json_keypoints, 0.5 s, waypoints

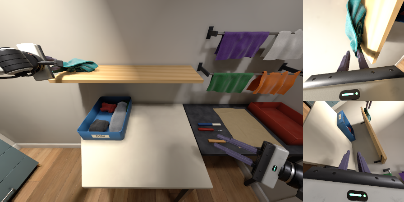R 388 -283 183, 67 72 -18, 50 -25 83, 29. L 684 495 408, 88 37 -30, -28 -12 -95, 28. Base. Head 0 38. Camera 157 0 576, 79 0 -61, 0 -100 0
{"right": {"points": [308.1, -370.2, 204.7, 375.7, -277.3, 162.3, 400.2, -289.5, 203.1]}, "left": {"points": [578.6, 450.8, 444.2, 677.3, 492.0, 384.8, 690.7, 497.8, 430.5]}, "base": [0.0, 0.0, 0.000], "head": [-0.002, 0.659]}

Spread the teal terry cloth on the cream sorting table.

{"right": {"points": [308.3, -370.2, 204.7, 375.9, -277.3, 162.2, 400.5, -289.5, 203.1]}, "left": {"points": [574.9, 466.1, 442.9, 673.7, 507.3, 383.5, 687.1, 513.1, 429.2]}}
